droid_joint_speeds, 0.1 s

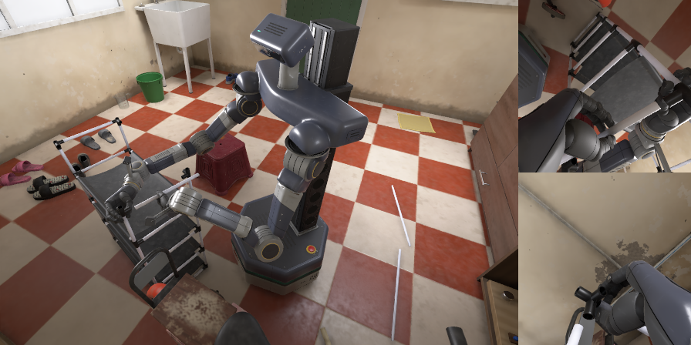R joints 20 49 -49 50 125 -48 -4, 640 21 707, -19 98 -3, 98 19 0, 7, tips 15 35 123, 25 57 125, 6 57 124, -10 43 56, -22 42 51. L joints 21 38 -34 98 61 -91 145, 512 -4 724, 30 -95 -7, 5 -5 100, 7, tips 15 -34 124, 24 -55 125, 6 -57 125, -10 -43 56, -22 -42 51. Torso joints 282. Base. Camera 467 693 1392, -32 -67 -67, -90 43 1

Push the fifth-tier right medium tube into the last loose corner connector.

[0.02, -0.04, 0.05, -0.01, 0.04, -0.14, -0.09, 1.00, 0.000, 0.000, 0.000, 0.000, 0.000, 0.000, 0.000, 0.000, 0.000, 0.000, 0.000, 0.000, 0.000, 0.000, 0.000, -0.02, -0.04, -0.02, 0.11, -0.04, -0.02, 0.08, 1.00, 0.000, 0.000, 0.000, 0.000, 0.000, 0.000, 0.000, 0.000, 0.000, 0.000, 0.000, 0.000, 0.000, 0.000, 0.000, 0.000, 0.000, 0.000, 0.00]
